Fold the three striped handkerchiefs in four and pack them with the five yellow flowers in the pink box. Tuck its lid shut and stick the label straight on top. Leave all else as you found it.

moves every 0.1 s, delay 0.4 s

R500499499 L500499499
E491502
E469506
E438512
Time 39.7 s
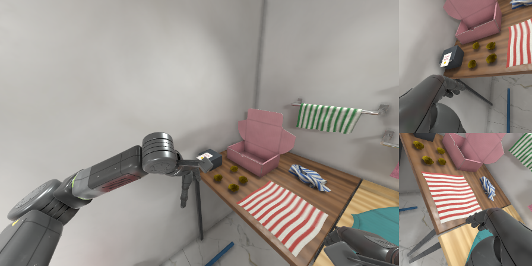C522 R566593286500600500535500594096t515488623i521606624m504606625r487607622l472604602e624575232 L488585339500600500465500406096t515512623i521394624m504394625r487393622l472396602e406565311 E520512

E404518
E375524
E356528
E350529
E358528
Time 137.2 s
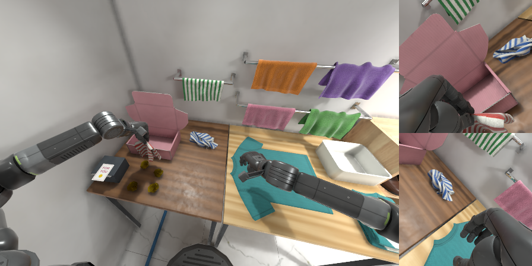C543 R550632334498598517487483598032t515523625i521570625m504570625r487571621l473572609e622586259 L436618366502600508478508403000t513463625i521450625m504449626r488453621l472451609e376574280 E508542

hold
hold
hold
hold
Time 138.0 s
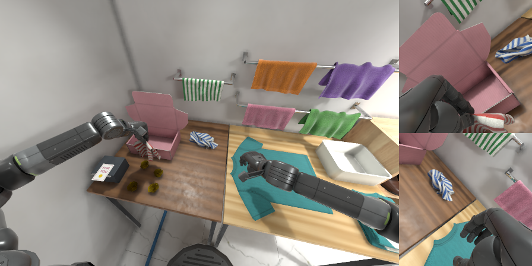C543 R550632334498598517487483598032t515523625i521570625m504570625r487571621l473572609e622586259 L436618366502600509479509403000t513463625i521450625m504449626r488453621l472451609e376574280 E508542

L501499503
L501501507
L502503512
L502505516
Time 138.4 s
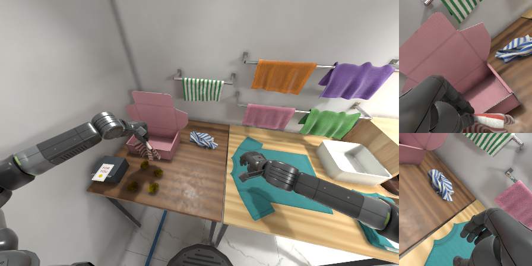C543 R550632334498598517487483598032t515523625i521570625m504570625r487571621l473572609e622586259 L436618366502600509479509403000t513463625i521450625m504449626r488453621l472451609e376574280 E508542

L502506518
L502507518
L502507517
L503508517
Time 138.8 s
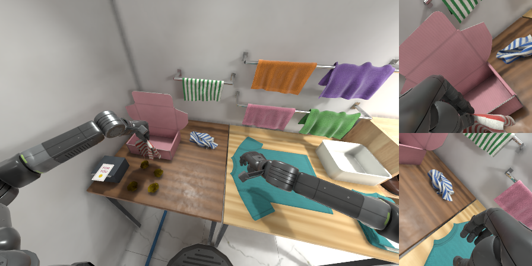C543 R550632334498598517487483598032t515523625i521570625m504570625r487571621l473572609e622586259 L436619369502600509479509403000t513463625i521450625m504449626r488453621l472451609e377575281 E508542

L503509516
L502509515
L502509514500499500500
L503510513
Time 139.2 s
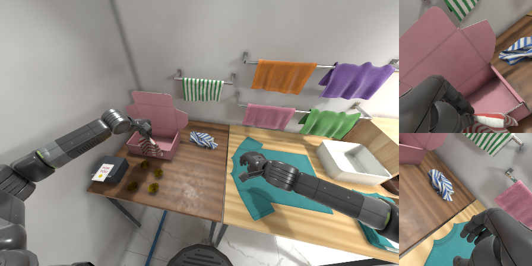C543 R550632334498598517487483598032t515523625i521570625m504570625r487571621l473572609e622586259 L437622377502600508478509403000t513463625i521450625m504449626r488453621l472451609e381578286 E508542

L503511513
L502512512
L502513512
L502514511
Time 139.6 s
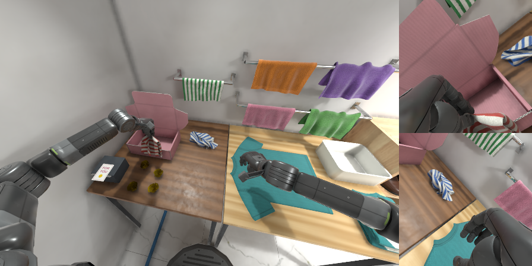C543 R550632334498598517487483598032t515523625i521570625m504570625r487571621l473572609e622586259 L438626383502600508479508403000t513463625i521450625m504449626r488453621l472451609e386581290 E508542

L502515510
L502516510
L502517510
L502517510e510504507
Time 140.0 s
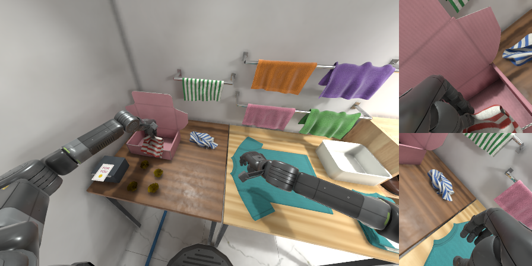C543 R550632334498598517487483598032t515523625i521570625m504570625r487571621l473572609e622586259 L438632388502600508479508403000t513463625i521450625m504449626r488453621l472451609e390584293 E508542

L502516509
L502515509
L503515509501500500500
L502516509502500500500
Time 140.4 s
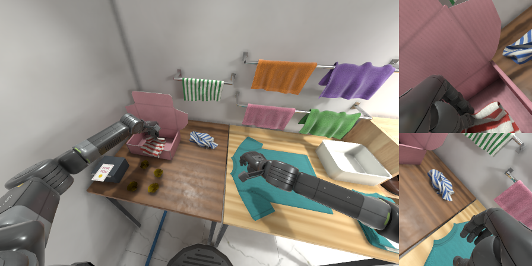C543 R550632334498598517487483598032t515523625i521570625m504570625r487571621l473572609e622586259 L439639393502600508479508403000t513463625i521450625m504449626r488453621l472451609e394587296 E508542

L502517509503500500500
L502518509504500499500
L502517508504500499500
L502516508503500499500
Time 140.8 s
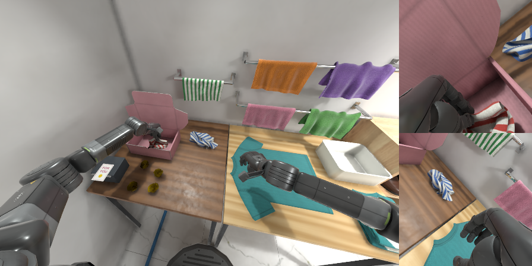C544 R550632334498598517487483598032t515523625i521570625m504570625r487571621l473572609e622586259 L440646397502600508479509403000t513463625i521450625m504449626r488453621l472451609e399588299 E508542

L502513509504500499500
L503511510506500499500
L502509511508500499500
L503508511509500498500
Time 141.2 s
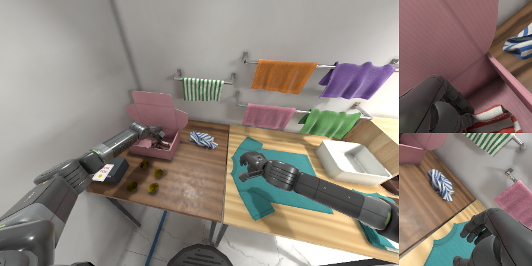C544 R550632334498598517487483598032t515523625i521570625m504570625r487571621l473572609e622586259 L441653400503599513479513403000t513463625i521450625m504449626r488453621l472451609e403592300 E508542

L502507512510500498500
L503506511509500498500
L502503510508500499500
L502501507506500499500
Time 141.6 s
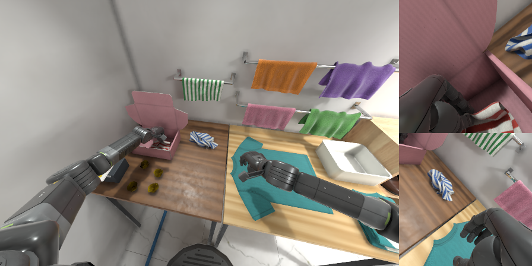C544 R550632334497598517487483598032t515523625i521570625m504570625r487571621l473572609e622586259 L442658405505598520479521404000t513463625i521450625m504449626r488453621l472451609e408595301 E508542

hold
L500499501
hold
hold
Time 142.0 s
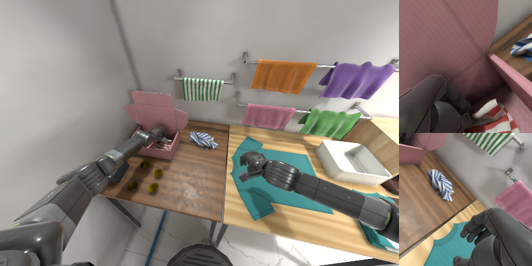C544 R550632334497598517487483598032t515523625i521570625m504570625r487571621l473572609e622586259 L443660410507595531480532408000t513463625i521450625m504449626r488453621l472451609e412597301 E508542

L501499499
L501498499t503487496i500506498m500502498r500499501l500498501
Lt503495498i500498500m500497499r499493501l499493501
L500496498t502504499i500491500m500490499r500486500l499487501
